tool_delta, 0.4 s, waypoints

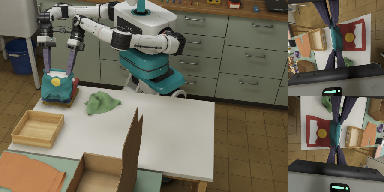R -444 1025 1590, 5 85 -53, -17 -51 -84, 7. L -337 1025 1575, -21 85 -49, 10 51 85, 8. Base. Camera 1184, 2 59 81, 100 -3 0

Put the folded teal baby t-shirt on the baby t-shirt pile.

R497459508499500500498 L497541508502500501499 B500500500
